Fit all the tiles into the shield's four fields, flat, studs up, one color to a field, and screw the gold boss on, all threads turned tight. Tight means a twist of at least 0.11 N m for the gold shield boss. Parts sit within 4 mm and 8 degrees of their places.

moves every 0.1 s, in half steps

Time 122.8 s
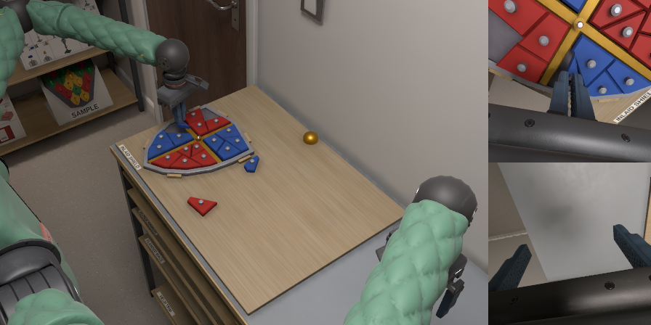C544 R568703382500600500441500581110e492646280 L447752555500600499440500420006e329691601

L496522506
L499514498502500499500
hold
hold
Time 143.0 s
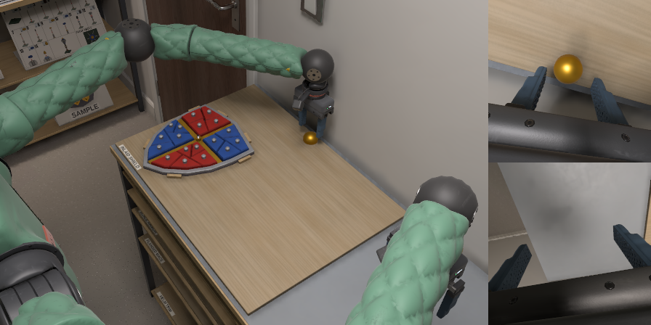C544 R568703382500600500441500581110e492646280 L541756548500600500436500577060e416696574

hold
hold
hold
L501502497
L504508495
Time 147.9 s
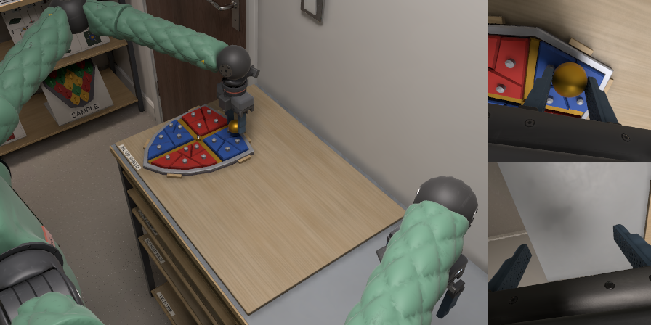C544 R568703382500600500441500581110e492647280 L486751546501600500567500426043e370687596

L449498497498420501500
L450498499498422501500
L450498499500420500500e471496506
L452498498500422500500e473494505
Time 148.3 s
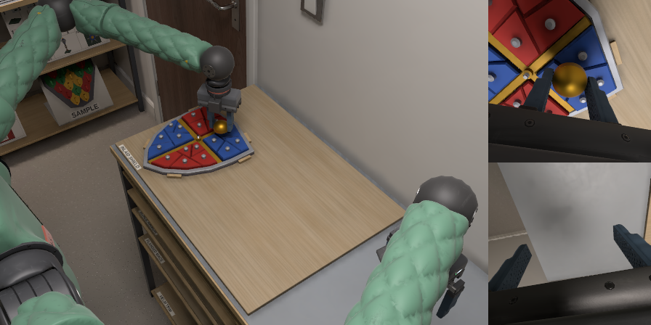C544 R568703382500600500441500581110e492646280 L476752546501600500597499476043e361687598

L450496499498420501500e469496505
L450498499498420501500e469502505
L451500500500422500500e468500503
L453504500501426502500
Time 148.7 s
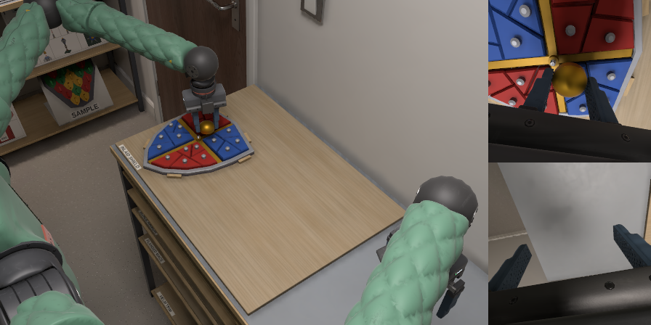C544 R568703382500600500441500581110e492646280 L466752545501600500594499535043e351685600

L462510499498442501500
L475510499500462500500
L487508500500482500500
L496502500
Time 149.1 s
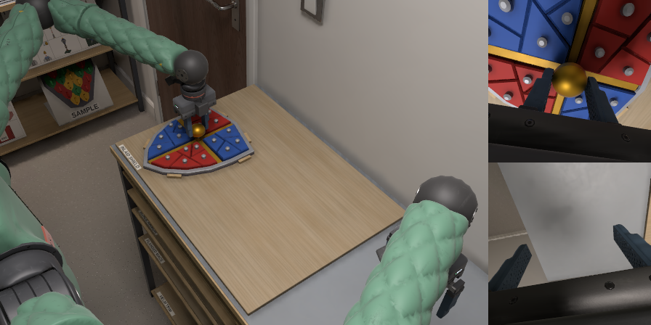C544 R568703382500600500441500581110e492647280 L460754545500600500578500562043e347687600

hold
hold
L499502498
L499506498
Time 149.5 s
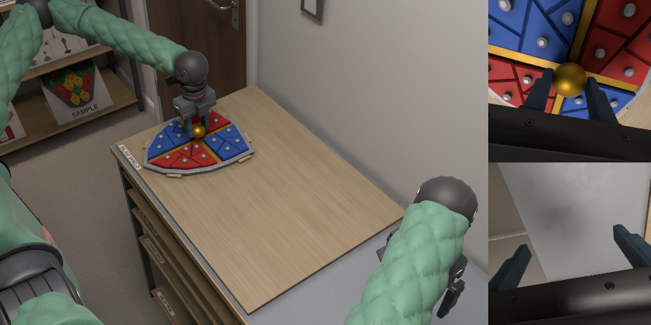C544 R568703382500600500441500581110e492647280 L460755545500600500578500562043e347687600

L499508498
L497508499
L497508499
L498508501
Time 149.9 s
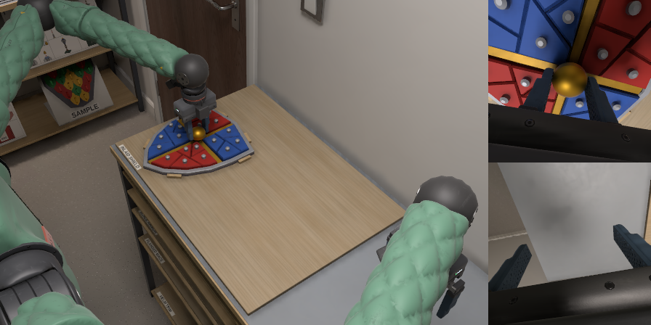C544 R568703382500600500441500581110e492647280 L460757545500600500578500562043e347688600

hold
hold
hold
hold
L497498499500526500500
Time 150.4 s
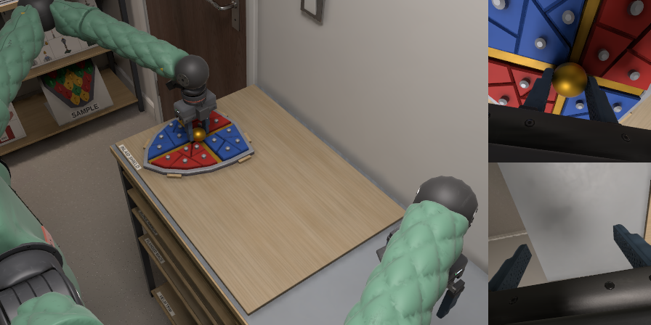C544 R568703382500600500441500581110e492647280 L460758545500600500579500561043e347688600

L497498499500556500500e511500499
L497498499500584500500
L497498499500600500500
L498498501500608500500e509506500
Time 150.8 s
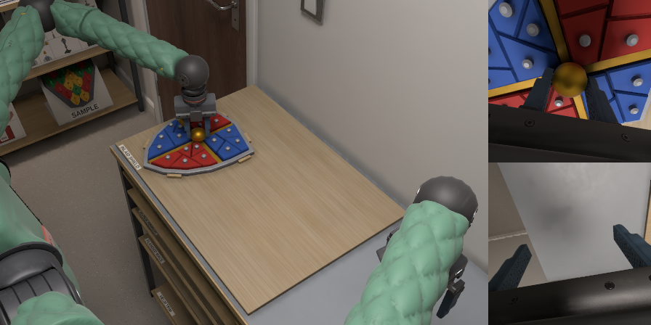C544 R568703382500600500441500581110e492647280 L460758545500600500600500500043e347689600

L498498501500612500500
L498498501500608500500
L497498499500610500500e509506500
L497498499500610500500
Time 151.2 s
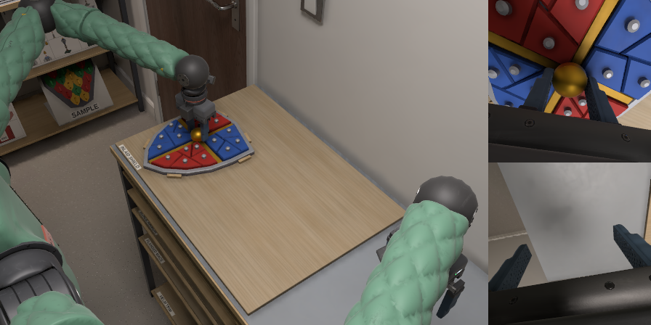C544 R568703382500600500441500581110e492646280 L460758545500600500568500427043e347690601

L497498499500612500500e509504500
L496498502500610500500
L498498501500612500500
L498498501500612500500e509506500
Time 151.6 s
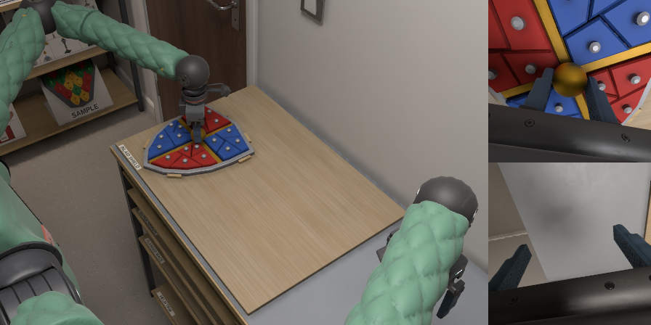C544 R568703382500600500441500581110e492646280 L460758545500600500492500400043e348691601

L497498499500612500500
L497500499500612500500e509504500
L498500501500610500500
L496500502500610500500e509506500
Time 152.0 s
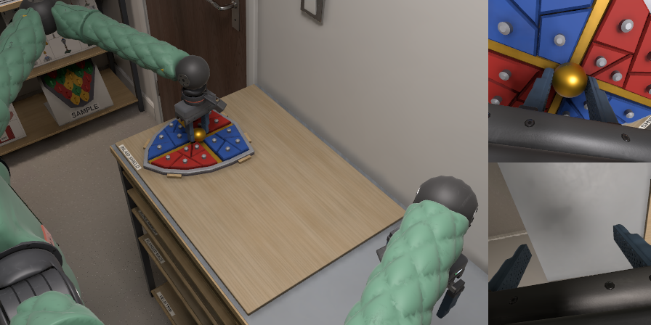C544 R568703382500600500441500581110e492646280 L460758545500600500421500438043e348691601

L496500502500610500500
L498500501500610500500e509504500
L497500499500610500500
L497500499500610500500
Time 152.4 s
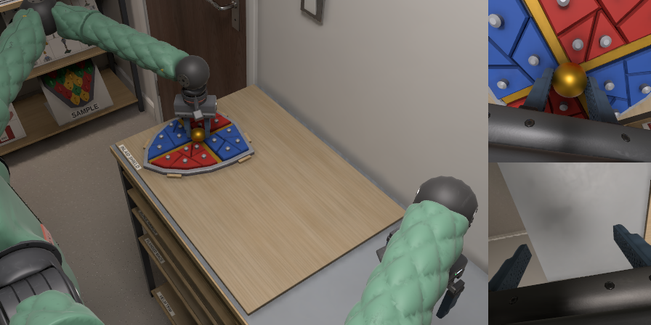C544 R568703382500600500441500581110e492646280 L460758545500600500401500516043e348692601

L497500499500610500500e504504500
L497500499500610500500
L497500499500610500500
L497500499498610501500e505506502
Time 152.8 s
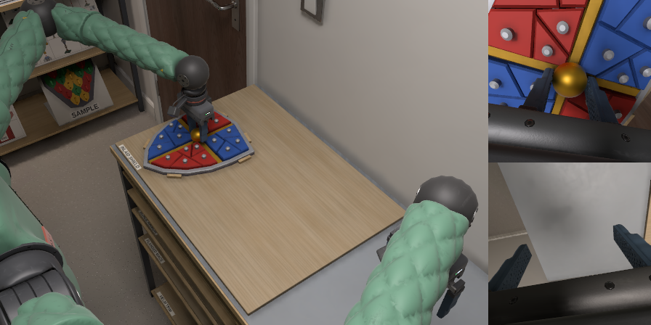C544 R568703382500600500441500581110e492647280 L460758545500600500445500583043e347693601

L496500500500612500500
L497500499500608500500e509504500
L497500499500596500500
L497500499500574500500
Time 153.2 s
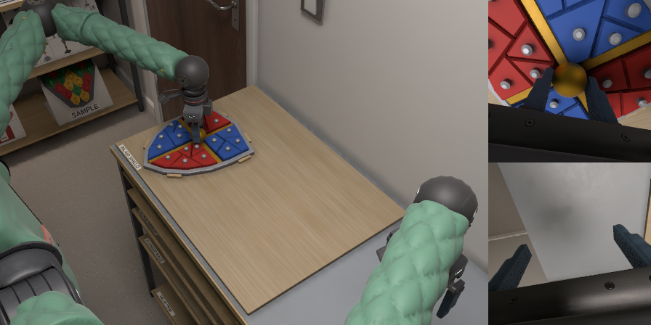C544 R568703382500600500441500581110e492646280 L460758545500600500516500599043e347693601

L496500500500544500500
L496500500500518500500
hold
hold
L497500499500500500510
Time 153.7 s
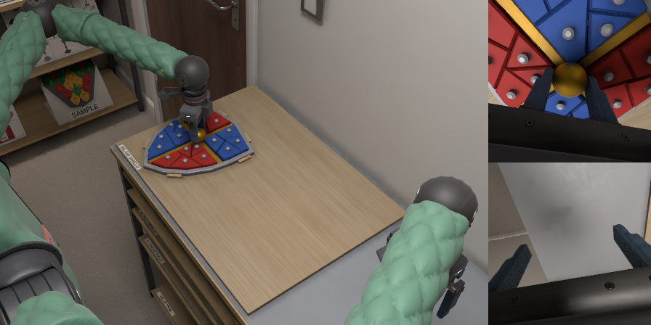C544 R568703382500600500441500581110e492646280 L460758545500600500529500596043e347694601

L497500499500500500508
hold
L498498501
L498496501500490500500
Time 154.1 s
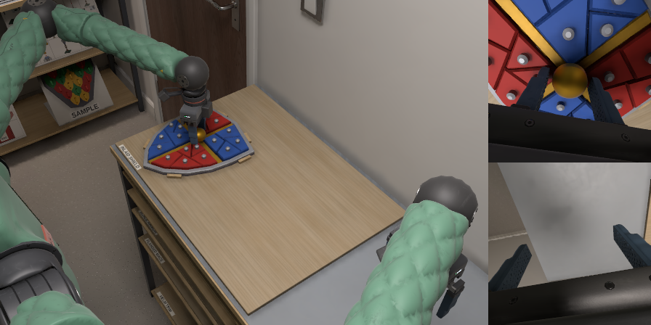C544 R568703382500600500441500581110e492646280 L460758545500600500530500596053e347694601

L497496499500466500500e506494499
L496498500500440500500
L498496501500414500500
L498496501500396500500e507498501
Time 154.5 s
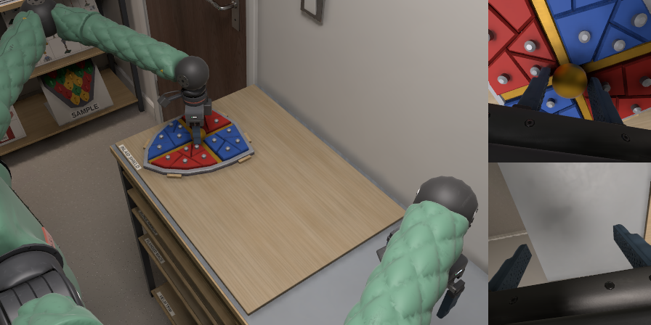C544 R568703382500600500441500581110e492647280 L460758545500600500489500599051e347693601

L498498501500388500500
L498498501500390500500
L497498499499390498500e504498500
L497496499499392498500
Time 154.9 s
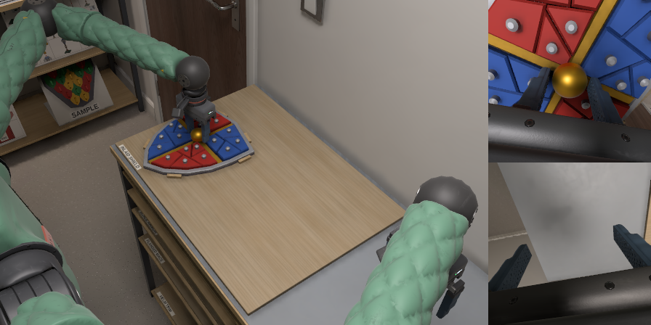C544 R568703382500600500441500581110e492647280 L460758545500600500420500559051e348692601

L497496499500390500500
L496500502500390500500e511504499
L498498501500388500500
L498498501500390500500e506494499
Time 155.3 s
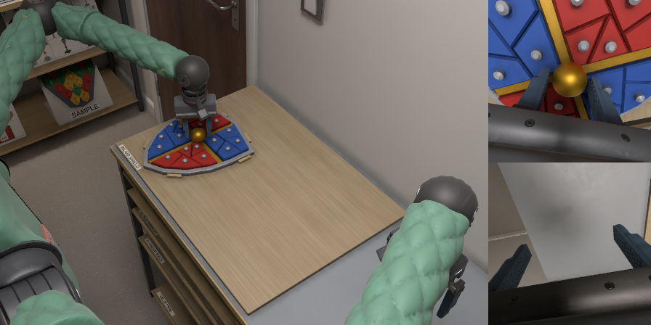C544 R568703382500600500441500581110e492646280 L460758545500600500402500481051e348692601

L497498499500392500500
L497496499500390500500
L498494501500390500500e509500500
L496498502502390499500
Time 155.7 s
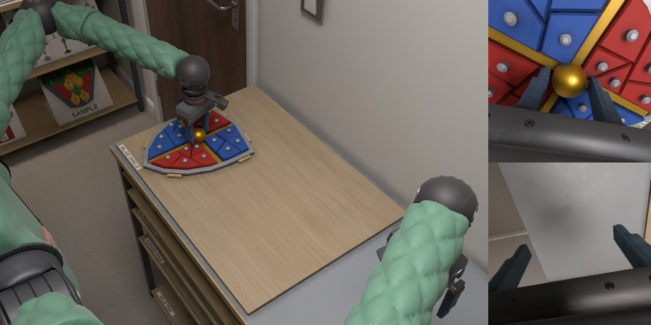C544 R568703382500600500441500581110e492647280 L460758545499600500447499415051e348691601

L496498500502390499500e504494500
L497500499500392500500
L498496501500392500500
L498498501500390500500e511500499
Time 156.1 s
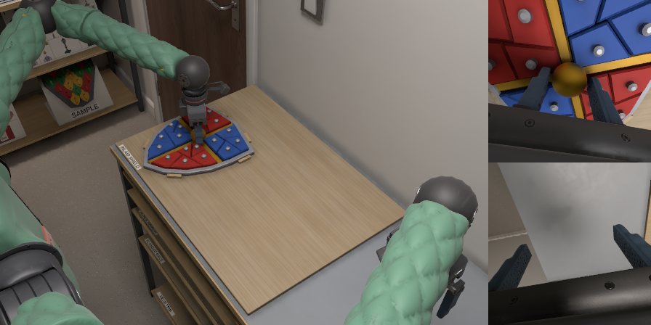C544 R568703382500600500441500581110e492647280 L460758545500600500526500403051e348691601

L498498501500390500500
L497496499500390500500e506494499
L496498500502392499500
L497496499502396499500
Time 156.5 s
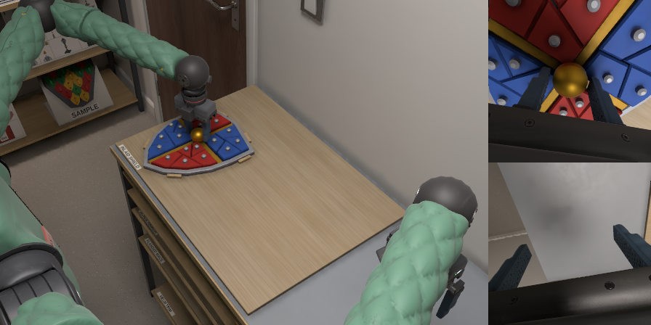C544 R568704382500600500441500581110e492647280 L460758545500600500588500453051e348689600

L498496501500416500500
L498498501500442500460e507496501
L498498501500472500460
L497498499500492500460
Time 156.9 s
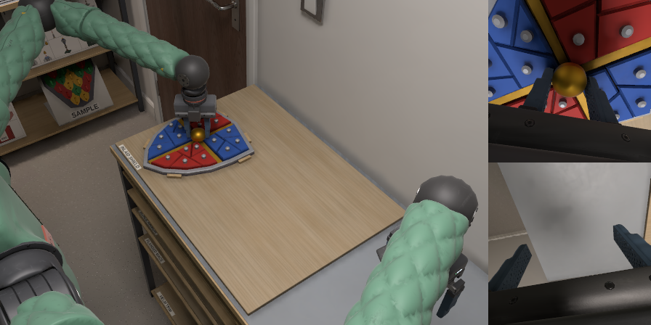C544 R568703382500600500441500581110e492646280 L460758545500600500600500497042e348688600

L497498499499500498490
L497498499499510498490
L497498499500534500490
L497498499500562500500
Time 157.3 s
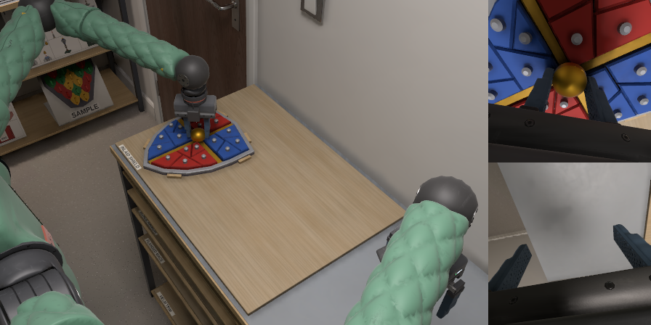C544 R568703382500600500441500581110e492647280 L460758545500600500599500487041e348689600

L497498499500588500500e509506500
L498498501500602500500
L498498501500606500500e509508500
L498498501500610500500
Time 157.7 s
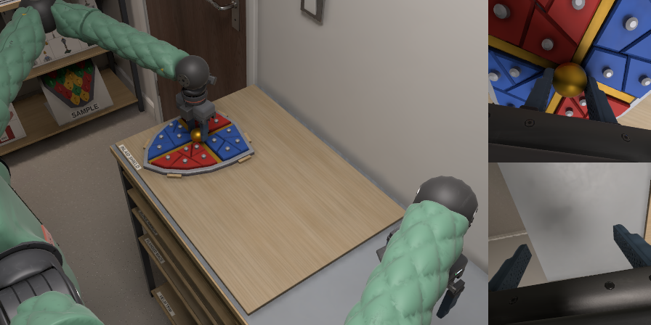C544 R568703382500600500441500581110e492646280 L460758545500600500566500425041e348690601

L496498502500610500500e504502500
L496498502500610500500
L497498499500612500500
L497498499500612500500e509506500
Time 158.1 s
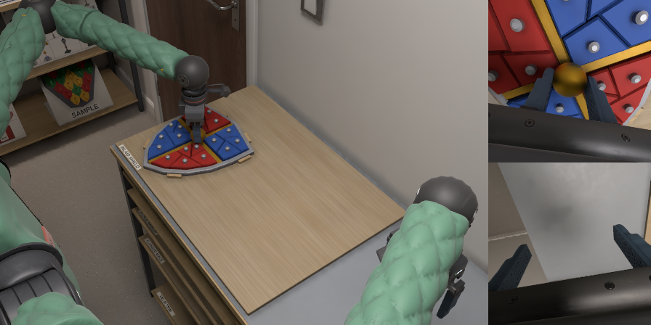C544 R568703382500600500441500581110e492647280 L460758545500600500490500400041e347691601

L497498499500612500500
L498498501500610500500
L498498501500610500500e511506499
L498498501500610500500
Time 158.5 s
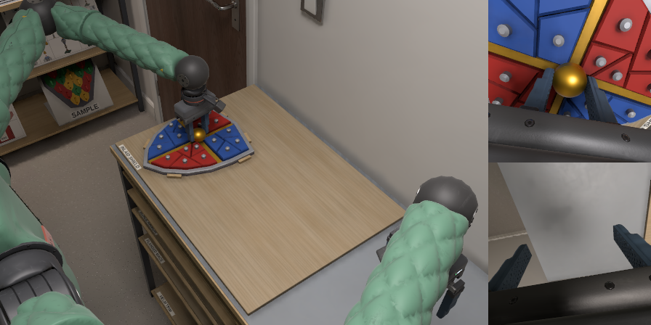C544 R568703382500600500441500581110e492647280 L460758545500600500420500440041e347692601

L498498501500610500500e511506499
L498498501500612500500
L498498501500610500500e511506499
L497498499500608500500
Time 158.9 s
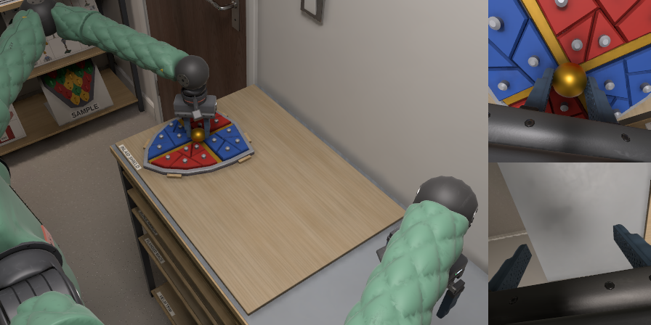C544 R568703382500600500441500581110e492646280 L460758545500600500402500518041e347692601

L497498499500608500500e513502498
L497498499500612500500
L497498499500610500500
L497498499500610500500e511506499
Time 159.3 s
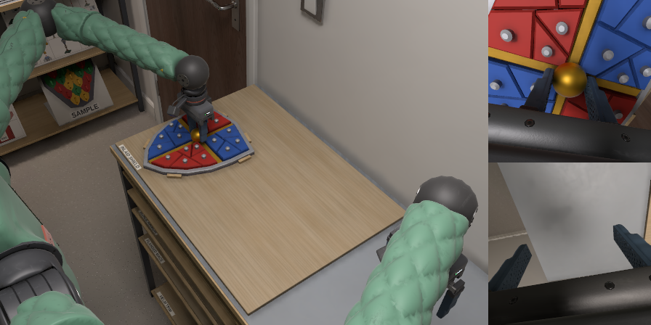C544 R568703382500600500441500581110e492646280 L460758545500600500446500584041e347693601

L497498499500612500500
L497498499500600500500e511504499
L498498501500582500500
L497498499500560500500
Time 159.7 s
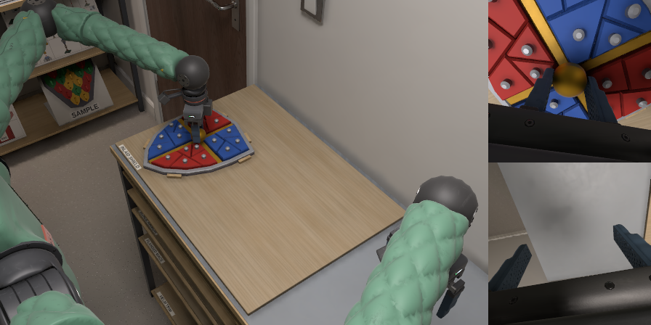C544 R568703382500600500441500581110e492646280 L460758545500600500516500599041e347694601

L497498499500530500500
hold
hold
L498498501500500500510
L498498501500500500509
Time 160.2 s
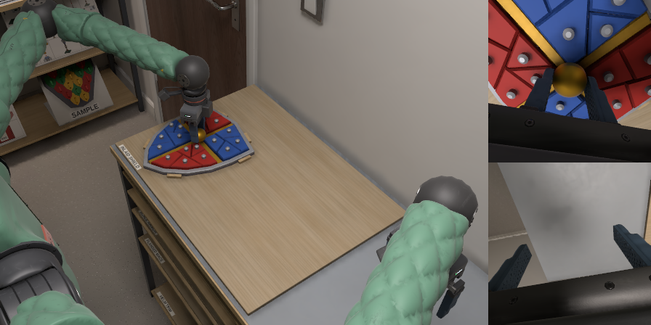C544 R568703382500600500441500581110e492646280 L460758545500600500529500596041e347694601

hold
hold
L496498500500498500500
L496498500500480500500e504494500
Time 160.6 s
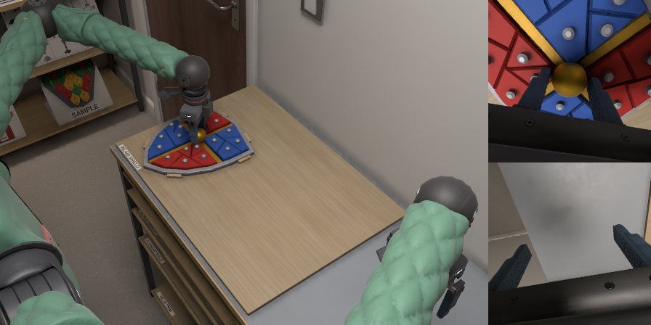C544 R568703382500600500441500581110e492646280 L460758545500600500529500596050e348694601

L497498499500454500500
L500498500502426499500
L498498501502404499500
L496498502499394498500e508502498
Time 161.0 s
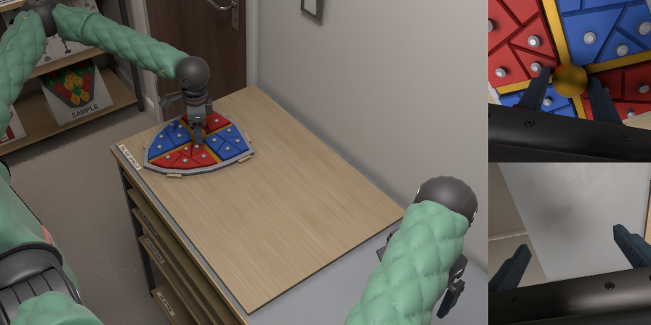C544 R568703382500600500441500581110e492646280 L460758545500600501478499598050e348693601

L498496501499390498500
L497496499500392500500e511496499
L497498499500392500500
L498498501500388500500e504496500
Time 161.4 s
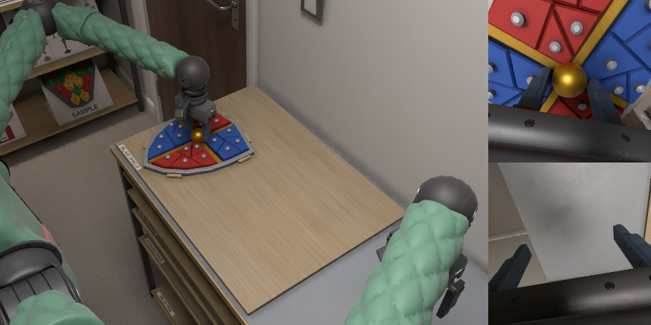C544 R568703382500600500441500581110e492646280 L460758545500600500414500551050e348692601

L498498501499390498500
L497496499500392500500
L496496500500392500500e511500499
L497500499500390500500
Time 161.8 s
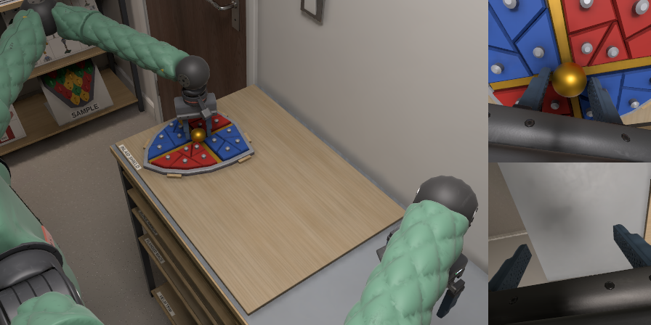C544 R568703382500600500441500581110e492646280 L460758545500600500404500471050e348692601

L498498501500392500500e506494499
L498500501500388500500
L498496501502390499500
L497496499502390499500e507498501
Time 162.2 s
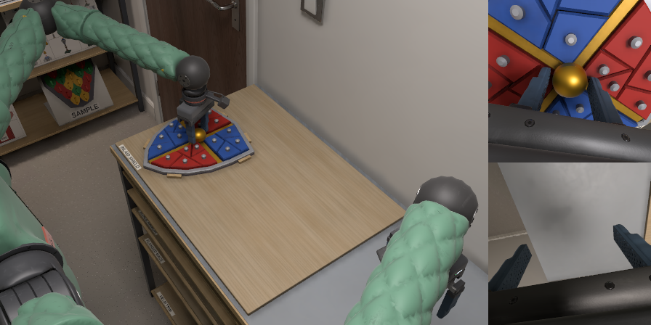C544 R568703382500600500441500581110e492647280 L461758545500600500455500410050e348691601

L496498500500388500500
L498498501499392498500e504496500
L498498501500392500500
L498496501500392500500
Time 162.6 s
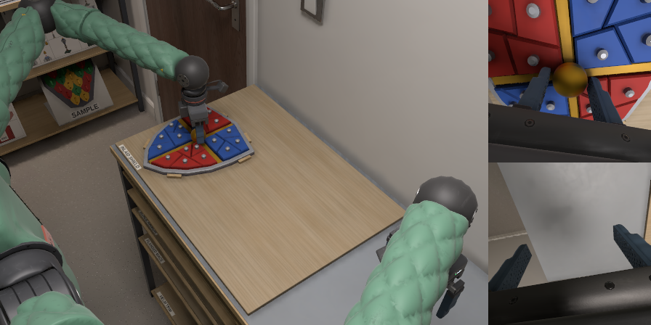C544 R568703382500600500441500581110e492647280 L460758545500600500537500407050e348690601

L497498499500392500500e511502499
L496498500500390500500
L497498499500390500500e506492499
L498500501500406500500
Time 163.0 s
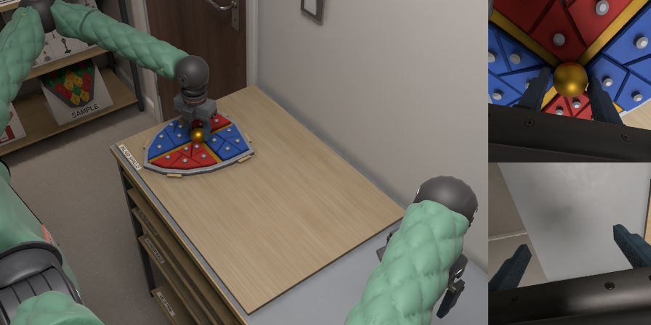C544 R568703382500600500441500581110e492647280 L460758545500600500593500462050e347689600

L498496501500426500460
L498494501500456500460
L497498499500484500460
L497498499500498500490
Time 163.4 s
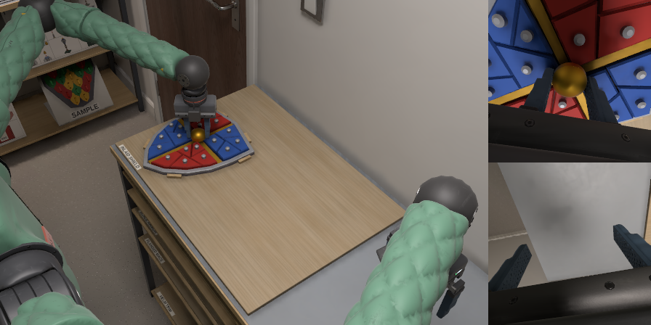C544 R568703382500600500441500581110e492647280 L460758545500600500600500497042e348689600

L497498499500502500490
L497498499500520500490
L497498499500546500500
L497498499500576500500e507502501
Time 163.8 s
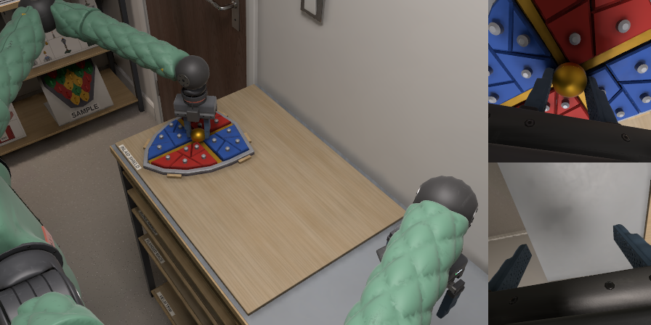C544 R568703382500600500441500581110e492647280 L460758545500600500598500482042e348690600

L497498499500598500500
L497498499500606500500
L498498501500610500500e507508501
L496498502500612500500
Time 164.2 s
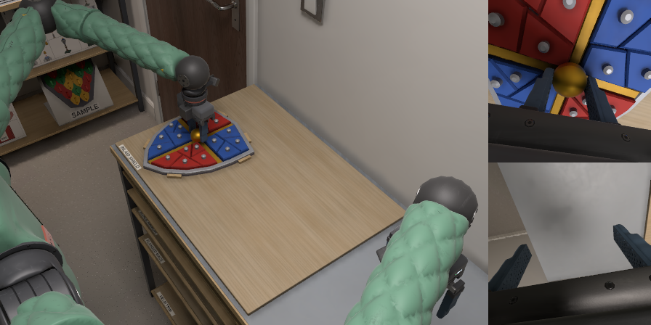C544 R568703382500600500441500581110e492647280 L460758545500600500557500418042e348690601

L496498502500608500500e509506500
L496498500500608500500
L498498501500610500500e511504499
L498498501500610500500
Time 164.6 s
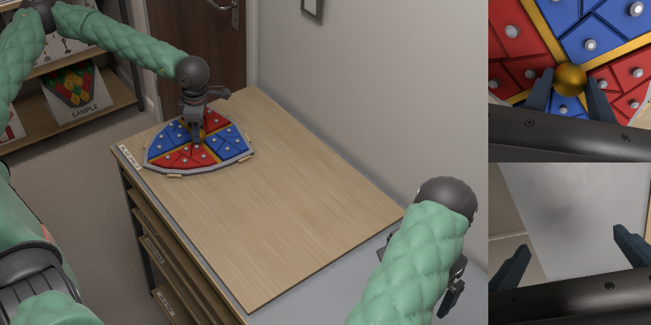C544 R568703382500600500441500581110e492646280 L460758545500600500480500402042e348691601

L498498501500610500500
L496498502500612500500e504502500
L496498502500610500500
L498498501500608500500
